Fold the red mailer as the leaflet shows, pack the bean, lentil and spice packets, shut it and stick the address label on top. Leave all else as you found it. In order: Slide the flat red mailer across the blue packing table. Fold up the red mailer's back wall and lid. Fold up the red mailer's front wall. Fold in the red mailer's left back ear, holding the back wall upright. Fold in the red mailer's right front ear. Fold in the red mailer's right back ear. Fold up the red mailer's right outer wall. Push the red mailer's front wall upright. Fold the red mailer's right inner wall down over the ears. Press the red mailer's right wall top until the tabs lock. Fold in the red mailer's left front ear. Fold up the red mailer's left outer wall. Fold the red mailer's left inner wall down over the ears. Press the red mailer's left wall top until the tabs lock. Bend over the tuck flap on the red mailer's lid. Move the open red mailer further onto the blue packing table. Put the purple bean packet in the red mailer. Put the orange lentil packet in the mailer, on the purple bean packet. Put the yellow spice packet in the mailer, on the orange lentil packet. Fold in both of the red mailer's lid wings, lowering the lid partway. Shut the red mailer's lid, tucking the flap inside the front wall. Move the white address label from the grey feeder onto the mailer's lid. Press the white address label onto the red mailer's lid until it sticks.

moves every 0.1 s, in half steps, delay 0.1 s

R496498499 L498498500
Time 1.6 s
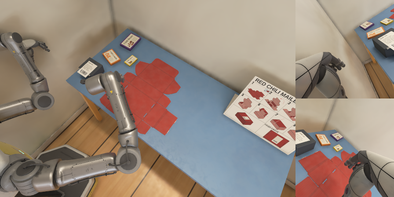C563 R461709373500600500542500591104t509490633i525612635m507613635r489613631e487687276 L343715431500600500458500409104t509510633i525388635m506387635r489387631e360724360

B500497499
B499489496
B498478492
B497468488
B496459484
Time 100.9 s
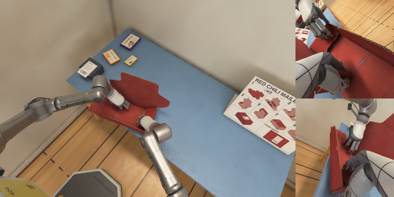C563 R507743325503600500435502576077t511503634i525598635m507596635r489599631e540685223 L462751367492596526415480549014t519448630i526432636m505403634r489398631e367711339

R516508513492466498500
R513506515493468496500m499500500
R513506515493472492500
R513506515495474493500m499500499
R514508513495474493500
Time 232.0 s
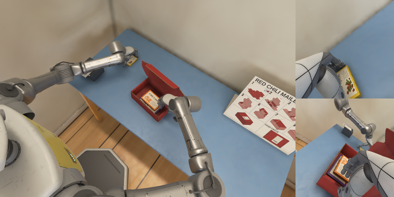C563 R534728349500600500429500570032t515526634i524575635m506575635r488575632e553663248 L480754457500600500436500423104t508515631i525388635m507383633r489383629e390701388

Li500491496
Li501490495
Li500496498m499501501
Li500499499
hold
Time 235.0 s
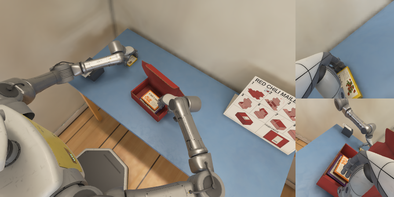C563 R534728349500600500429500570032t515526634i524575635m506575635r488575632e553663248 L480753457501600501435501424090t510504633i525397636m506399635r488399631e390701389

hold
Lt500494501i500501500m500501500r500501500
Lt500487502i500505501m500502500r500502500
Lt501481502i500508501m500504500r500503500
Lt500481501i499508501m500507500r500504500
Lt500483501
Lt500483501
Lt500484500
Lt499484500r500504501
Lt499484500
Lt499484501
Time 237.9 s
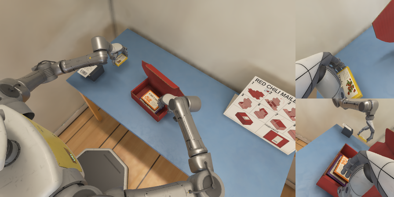C563 R534728349500600500429500570032t515526634i524575635m506575635r488575632e554663248 L465725431501600500434501425085t510501634i525400636m506400635r489400631e367702388

L523500390t498483501
L523500390500504500500t498483500
L527500391t498483500
L546502405498502502500t497483500e555520481
L569502423498504502500t497483501e576512487
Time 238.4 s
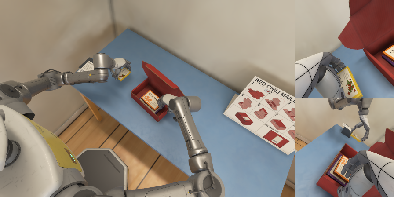C563 R534728349500600500429500570032t515526634i524575635m506575635r488575632e553663248 L474726403501600500432501427085t510501634i525400636m506400635r489400631e375710381

L580502431t497483501e587508485
L580502431t497483501
L578500430500502500500t497483500
L578500430500504500500t497483500
L578500430t497483500
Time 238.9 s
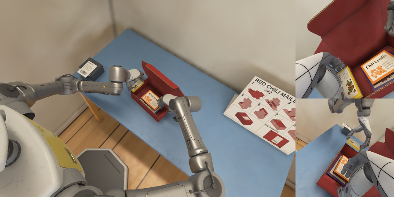C563 R534728349500600500429500570032t515526634i524575635m506575635r488575632e554663248 L496727385499600500430500428085t510501634i525400636m506400635r489400631e398712375

L578500430500504498500t497483501i500506500m501506500
L577502432t497483501e576490471
L572502437t497483501e571486472
L543500460500502500500t497483501
Lt497483501
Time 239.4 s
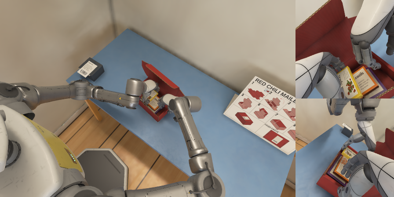C563 R534728349500600500429500570032t515526634i524575635m506575635r488575632e553663248 L515728370499600500429499430085t510501634i525400636m507400635r489400631e416710368

L496496499t497483501
L496496501498500498500t497483501
L500500502t497483500
L508514512t497483500
L516526520t497483500
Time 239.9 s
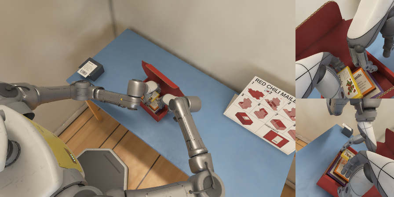C563 R534728349500600500429500570032t515526634i524575635m506575635r488575632e553663248 L516729370500600500429500430085t510500634i525400636m507400635r489400631e416710368

L511534515t497483501
L503536505500500498500t497483501
L498538500t497483501m499506500
L496536499t497483501
L496530499t497483501
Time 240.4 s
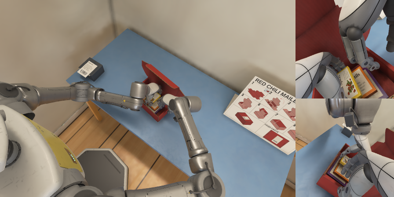C563 R534728349500600500429500570032t515526634i524575635m506575635r488575632e553663248 L518739372500600500429500430085t510501634i525400636m506400635r489400631e415712366

L498520500t497483501
L498516500t497483500m500506500
L496514499t497483500
L496508499t497483500
Lt497483501
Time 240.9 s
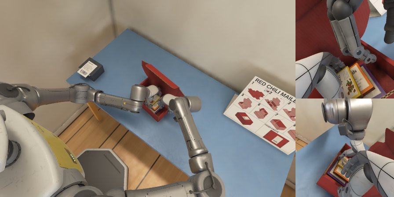C563 R534728349500600500429500570032t515526634i524575635m506575635r488575632e553663248 L518743372500600500429500430085t510500634i525400636m506400635r489400631e414713365

Lt497483501
Lt497483501
Lt497488501i500505501m500505501r500503501
Lt499496500i500501500m500502500r500501500
Lt500501500i500499500m500499500r500499500
hold
Li500499500m500499500r500499500
Lt500500501i500499500m500499500r500499500
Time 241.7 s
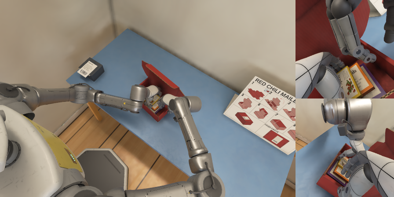C563 R534728349500600500429500570032t515526634i524575635m506575635r488575632e553663248 L518744372500600500429500430089t510503634i525398636m506398635r489398631e414713365

Lt500502500i500497500m500497500r500497500
Lt499504500i500495500m500493500r500494500
Lm500494500r500493500
Lt500501500m500497500
Li499499500r500498500
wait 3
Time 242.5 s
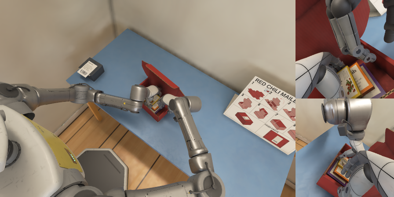C563 R534728349500600500429500570032t515526634i524575635m506575635r488575632e553663248 L518744372500600500429500430098t509506634i524392636m506392635r489391631e414713365

L498496502
L498476502
L496454499e513484515
L496440499
L496436497
L485444485
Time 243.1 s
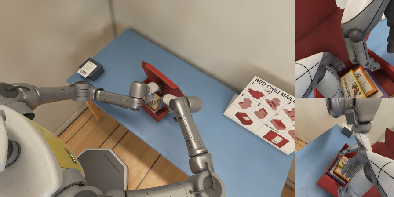C563 R534728349500600500429500570032t515526634i524575635m506575635r488575632e553663248 L518732372501600500429500430098t509506634i524392636m506392635r489391631e416710367

L468458477500502502500
L451476498500514500500
L441488527500528500500
L436494544500534502500e423490555
L435494546500534502500e421484557
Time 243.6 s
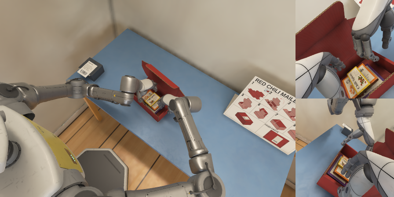C563 R534728349500600500429500570032t515526634i524575635m506575635r488575632e553663248 L506726374500600500418500443098t509506634i524392636m506392635r489391631e404710374

L438494544500534500500
L438494542500536500500
L437492540498536500500
L438492542498534500500
L441492539500534500500
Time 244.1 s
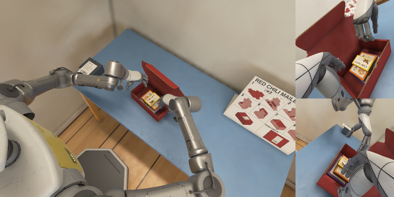C563 R534728349500600500429500570032t515526634i524575635m506575635r488575632e553663248 L489724386500600500404500473098t509506634i524392636m506392635r489391631e382704386

L444488533500536500500
L445488529498538502500
L447488530498536502500
L447486530498536500500
L447486530498536500500
